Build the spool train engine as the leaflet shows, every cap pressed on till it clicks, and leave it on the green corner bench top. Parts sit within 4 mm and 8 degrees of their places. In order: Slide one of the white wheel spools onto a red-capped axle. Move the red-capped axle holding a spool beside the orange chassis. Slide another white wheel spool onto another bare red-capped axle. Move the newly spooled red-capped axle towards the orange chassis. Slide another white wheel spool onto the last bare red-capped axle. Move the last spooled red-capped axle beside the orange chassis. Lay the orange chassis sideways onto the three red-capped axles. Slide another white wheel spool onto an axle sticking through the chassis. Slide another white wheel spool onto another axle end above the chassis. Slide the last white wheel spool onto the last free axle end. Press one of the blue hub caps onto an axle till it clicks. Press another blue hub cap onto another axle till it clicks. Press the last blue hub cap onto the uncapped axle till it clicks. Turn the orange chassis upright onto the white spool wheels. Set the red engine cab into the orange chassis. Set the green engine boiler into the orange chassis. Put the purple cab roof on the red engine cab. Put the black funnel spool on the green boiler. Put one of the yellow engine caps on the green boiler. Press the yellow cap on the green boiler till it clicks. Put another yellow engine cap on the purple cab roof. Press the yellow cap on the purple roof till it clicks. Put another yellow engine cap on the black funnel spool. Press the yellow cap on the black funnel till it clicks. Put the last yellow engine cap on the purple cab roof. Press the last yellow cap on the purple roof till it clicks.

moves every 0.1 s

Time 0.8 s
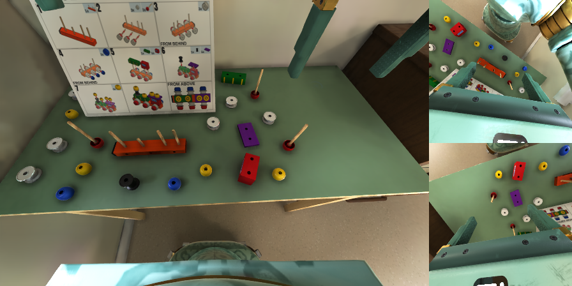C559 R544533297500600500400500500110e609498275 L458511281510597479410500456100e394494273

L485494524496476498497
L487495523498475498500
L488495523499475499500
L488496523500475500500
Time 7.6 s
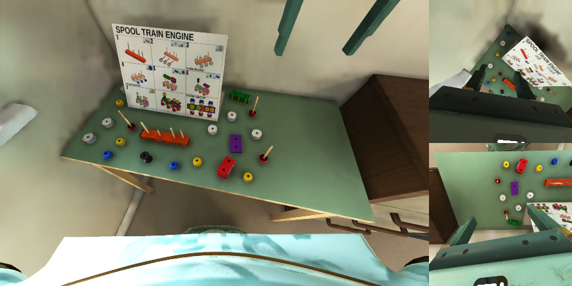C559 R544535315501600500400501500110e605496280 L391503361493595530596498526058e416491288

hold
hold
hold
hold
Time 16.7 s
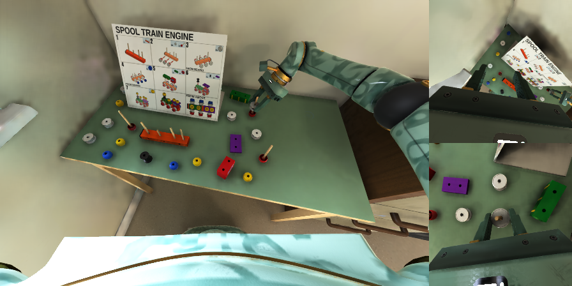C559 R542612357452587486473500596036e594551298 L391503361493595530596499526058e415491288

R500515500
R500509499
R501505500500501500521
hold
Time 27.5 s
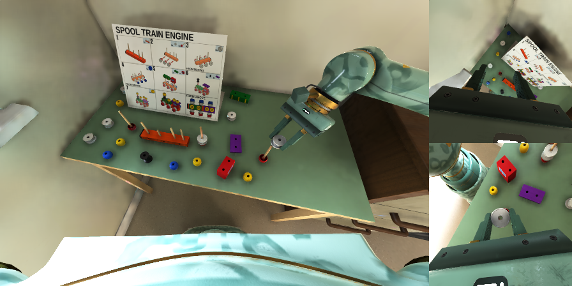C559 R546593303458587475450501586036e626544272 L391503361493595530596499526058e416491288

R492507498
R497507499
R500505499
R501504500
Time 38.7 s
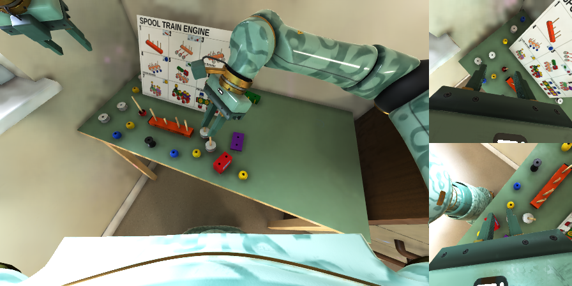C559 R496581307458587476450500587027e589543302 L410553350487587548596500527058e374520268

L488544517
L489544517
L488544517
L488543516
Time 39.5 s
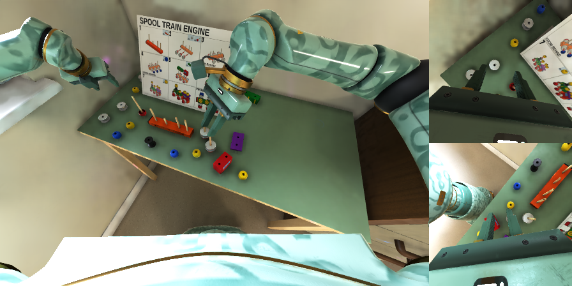C559 R496581307458587476450500587027e589543302 L400593365487587548596500526058e376536273

L489541516
L490537515
L493529511
L495520507
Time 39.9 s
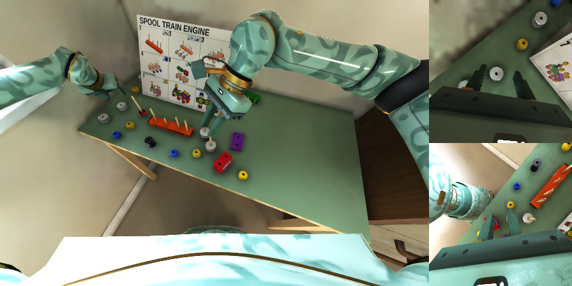C559 R496581307458587475450500587027e589543301 L397608371487587548596500526058e380543278

L498509504
hold
L500499500
hold
L500502499
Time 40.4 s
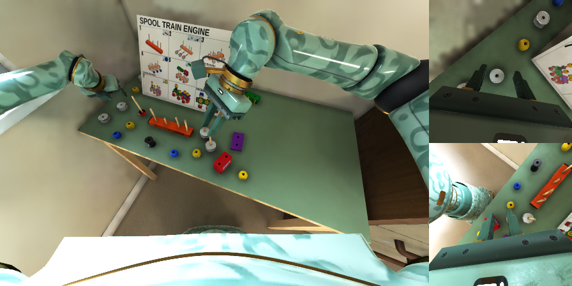C559 R496581307458587475450500587027e589543302 L396609372487587548596500526058e381545278

L500515497
L499527495
L499527496
L500520498
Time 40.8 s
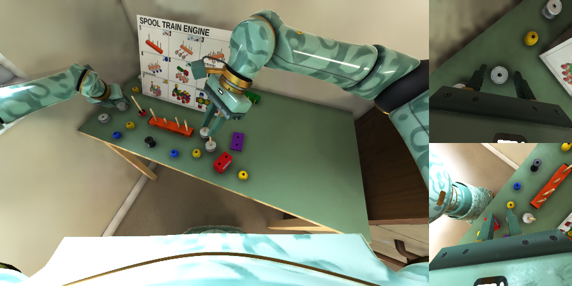C559 R496581307458587475450500587027e589543301 L396619370487587548597500526058e382549278

L500511499
L500505499
hold
L500500500
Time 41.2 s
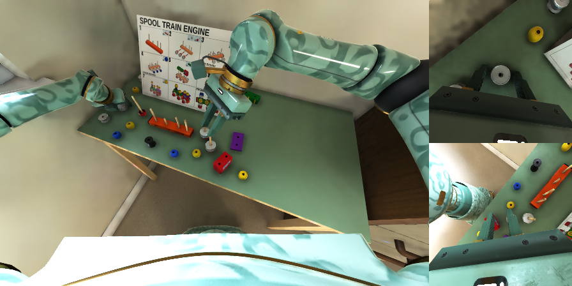C559 R496581307458587475450500587027e589543302 L396622370487587548596500526058e382551279

L500500500500500500460
L500500500500500500460
L500500500500500500460
L500500500500500500490
L500500500500500500490
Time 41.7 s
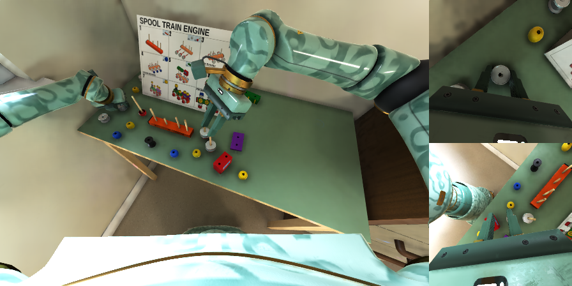C559 R496581307458587475450500587027e589543302 L396622370487587548596500526037e382551279

L500500500500500500490
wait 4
L500483499500501500500
L501466499500502500500
L503454498500505500500e491477494
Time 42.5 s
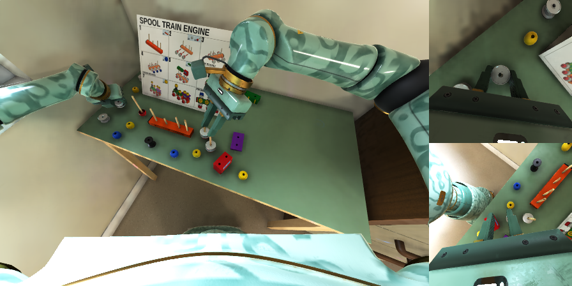C559 R496581307458587475450500587027e589543301 L396615370487587548597500525037e381547277

L507452495500507500500e490476492
L516455488500507499500e490479490
L525463482500507499500
L534474476500508500500
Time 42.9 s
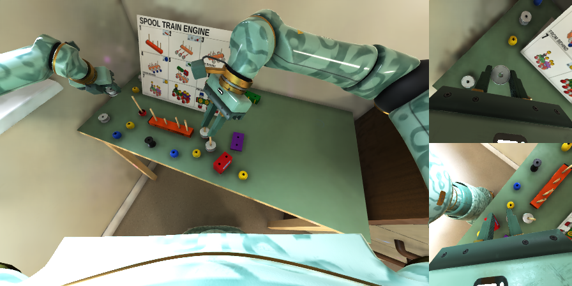C559 R496581307458587475450500587027e589543302 L403596366493586550599500515037e376538273

L539487472499508500500
L539495471499507500500
L537499473500506500500
L530500478500505500500
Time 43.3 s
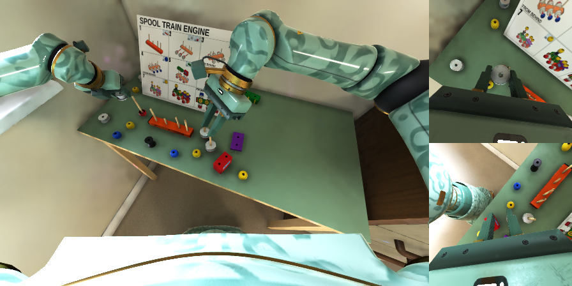C559 R496581307458587475450500587027e589543302 L419592354498586550600500504037e374537270

L521501484500504500500
L511500492
hold
hold
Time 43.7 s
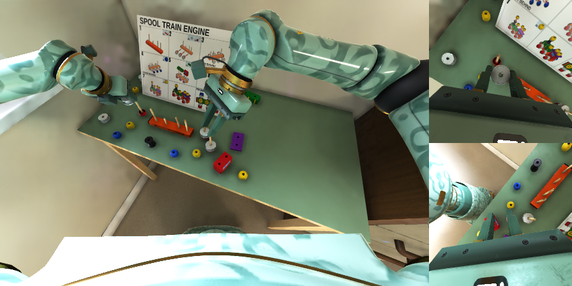C559 R496581307458587475450500587027e589543302 L425593349499586550600500501037e374537271

hold
L498500509
L496501518499500500500
L496501522
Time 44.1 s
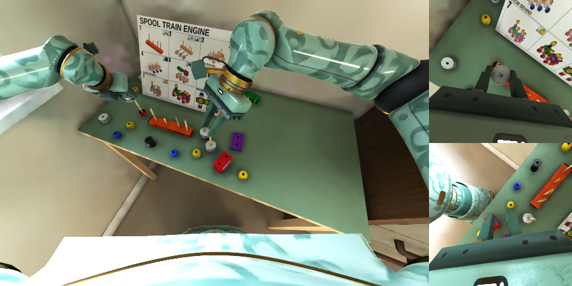C559 R496581307458587475450500587027e589543302 L423593355499587549600500501037e376537273

L496501521
L497504514
L498507507
L499507503
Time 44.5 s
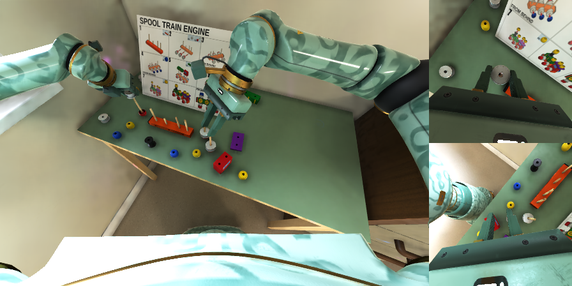C559 R496581307458587475450500587027e589543302 L422596360499587549600500501037e378539276

L500505500
L500503499
L500503499
hold
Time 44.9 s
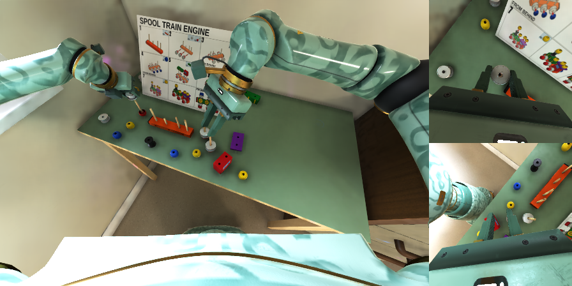C559 R496581307458587475450500587027e589543302 L422597360499587550600500501037e379539276

hold
hold
L500509499
L500519500e501505501
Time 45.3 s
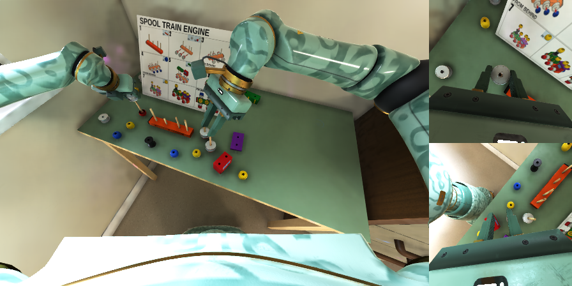C559 R496581307458587475450500587027e589543302 L422600360499587549600500501037e379540277

L500524500
L500523499
L500524499
L500523500
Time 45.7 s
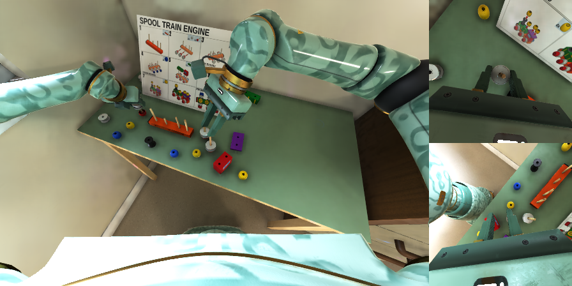C559 R496581307458587475450500587027e589543302 L422611360499587549600500501037e380544277

L500520499
L500515499
L500509499
L500505499500500500521
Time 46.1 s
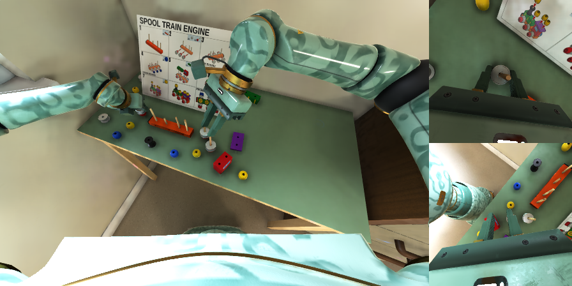C559 R496581307458587475450500587027e589543302 L422617360499587549600500501037e381548278

hold
hold
hold
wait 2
L500485500
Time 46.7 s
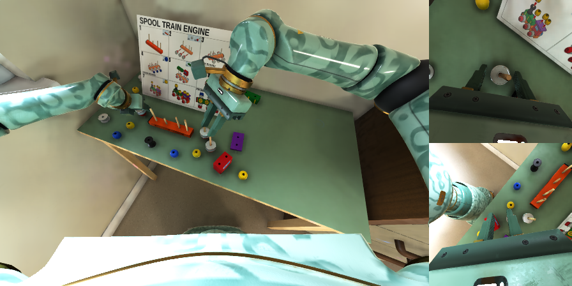C559 R496581307458587475450500587027e589543301 L422617360499587549600500501058e381548278

L501471500500500500472
L501470499
L500477499
L499487500
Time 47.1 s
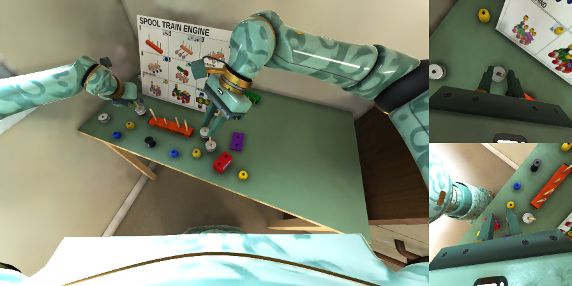C559 R496581307458587475450500587027e589543302 L422605360499587550600500501030e379543277

hold
hold
L501500499500500500470
hold
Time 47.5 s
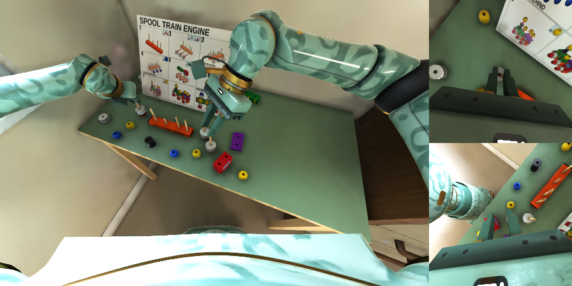C559 R496581307458587475450500587027e589543302 L422605360499587549600500501006e379543277

L500499500
L500499500
hold
hold
R517502502500505500500 L513490503500504500500
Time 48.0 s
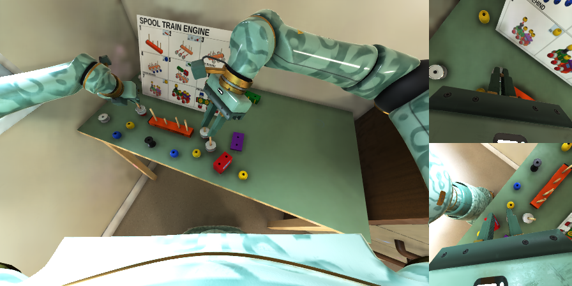C559 R497581307457587476451500587027e589543302 L423605360500587549600500500005e379543277

R535504506500510500500 L529482507500508500500e511491514
R546505508500512501500 L544484511500515500500e517492520
R549506509500514501500 L551492512500521500500e521497522
R548507509500514500500 L554497510500524499500
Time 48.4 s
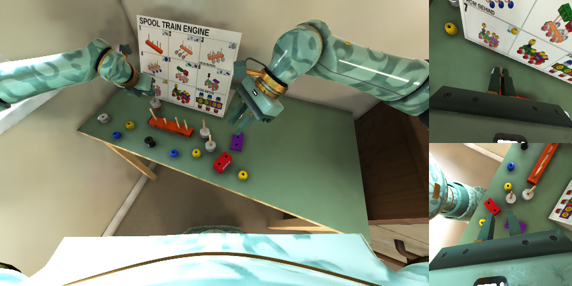C559 R517584311452587485469499595027e606545292 L442600365512587547597500475005e386540285

R546506508500513500500 L556498505500524499500
R536504506500510500500 L556499495501524500500
R525503504499507500500 L555499486501524500500
R512501502 L551499476500525499500
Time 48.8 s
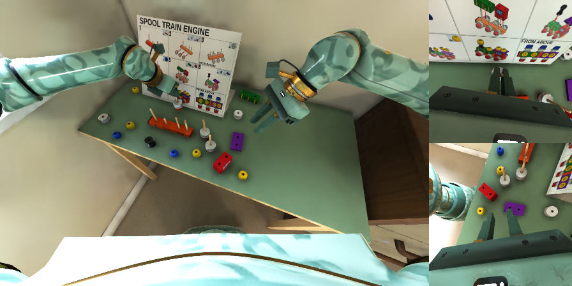C559 R531586313450586491482500598027e619545280 L467600362529587540581501441005e396541292

R504500500 L546499470499524499500
L542499466500523500500
L539499466500522500500
L530499473499517499500
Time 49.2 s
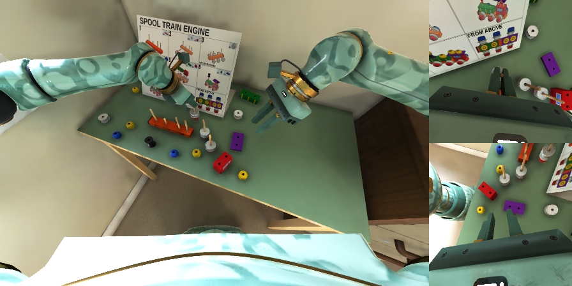C559 R531586313450586491482500598027e619545280 L484599348541587528557500418005e400542295

L520500481499512499500
L510500490500506500500
hold
hold
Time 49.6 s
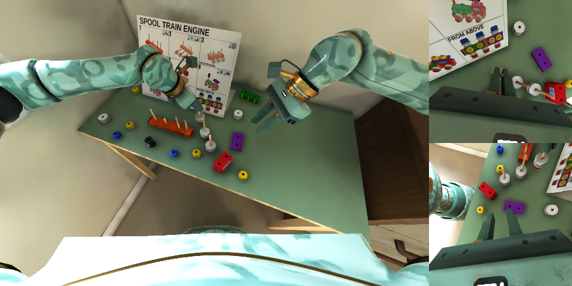C559 R531586313451586491482500598027e619545280 L488599344543587525550500414005e402542296

hold
L499506500
L498512500
L498512500500500499500
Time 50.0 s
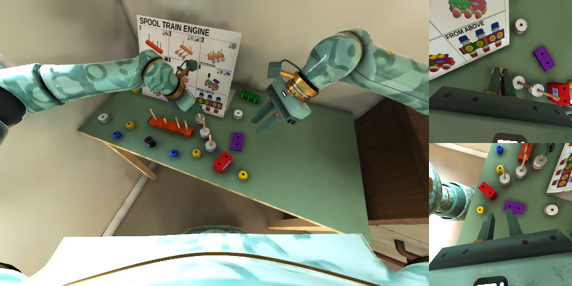C559 R531586313451586491482500598027e619545280 L488603344543587525550500414005e402544296

L499509500e500502500
L500505500
L500503500500500500521
hold
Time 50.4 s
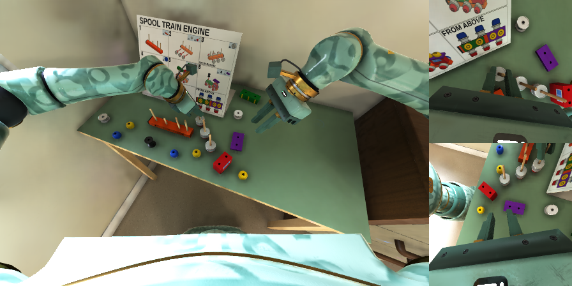C559 R531586313450586491482500598027e619545280 L488605344544587524550499414027e402545296

hold
hold
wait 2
L499482499
L497468499500499501500
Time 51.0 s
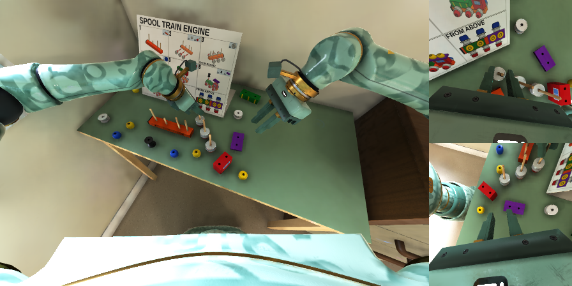C559 R531586313451586491482500598027e620545280 L487600344543587525551499414026e401543296

L490472497495494508500
L482484496490490514500
L478493496488487517500
L477498495486486517507
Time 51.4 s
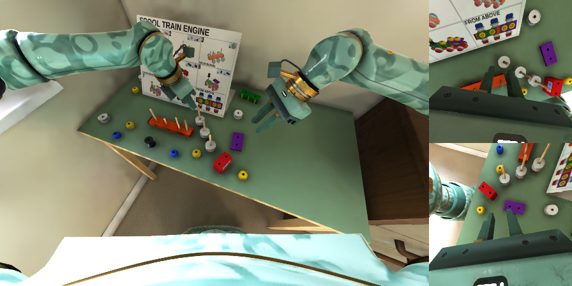C559 R531586313451586491482500598027e619545280 L480594343522596517564499423026e404533298

L478500494484486517500
L478501493484486517523
L478501493483486516500
L478501493482486514516
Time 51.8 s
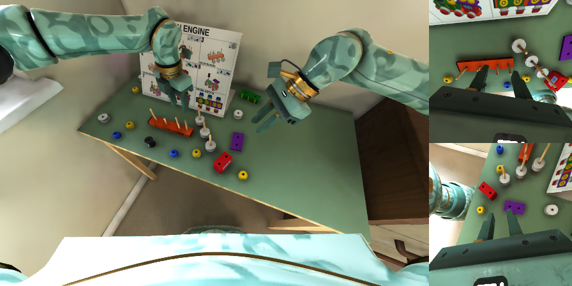C559 R531586313451586491482500598027e619545280 L470595341496600494579499438063e413526301

L479501492482486513500
L481501492482487512515
L482501492482487511500
L484501493483488509500
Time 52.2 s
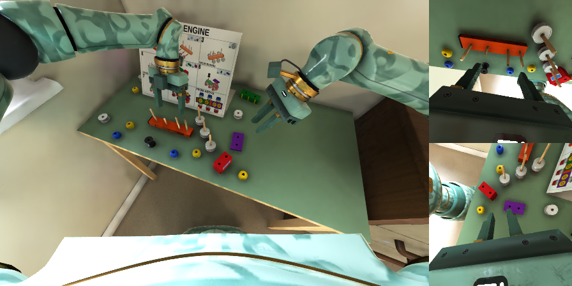C559 R531586313451586491482500598027e619545280 L461595338484592465590499456080e423525304

L488500494486491507500
L492499496490494504500
L496499498495497502500
L498500499499499501500
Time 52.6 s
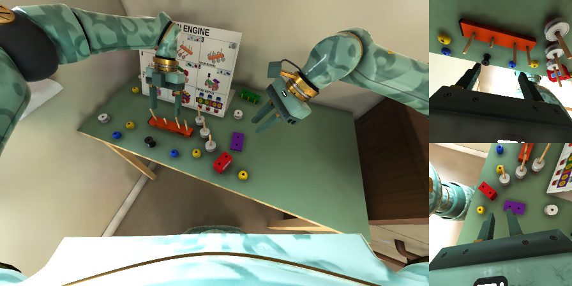C559 R531586313451586491482500598027e619545280 L458595337482586453593499463080e429527305

hold
hold
L500513500
L499527501500501501500
L499533501
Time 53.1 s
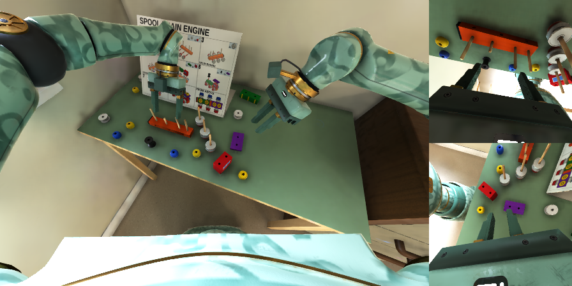C559 R531586313451586491482500598027e620545280 L458601337481586453593500463080e430531306

L500532500
L500526499
L500518500
L500510500
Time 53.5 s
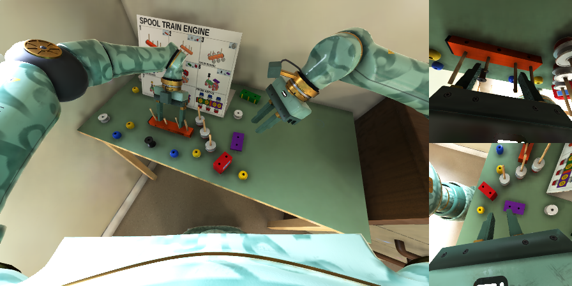C559 R531586313451586491482500598027e620545280 L458613337481586453593500463080e432538306

L500505499
L500502500
hold
hold
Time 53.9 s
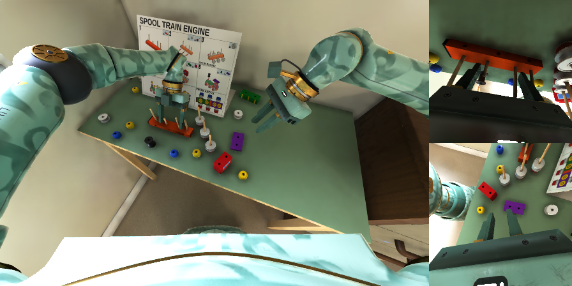C559 R531586313451586491482500598027e619545280 L458615337481586453593500463080e433540306

L499499499501500500460
L499499499501500500460
L500499500500500500460
L501499500500500500490
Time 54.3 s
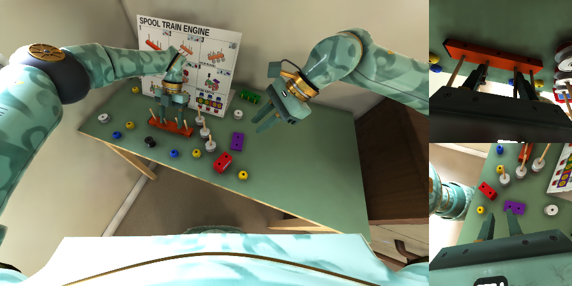C559 R531586313451586491482500598027e620545280 L458615337481586454593500463066e432539306

L500499499500500500490
L500499499500500500490
hold
hold
hold
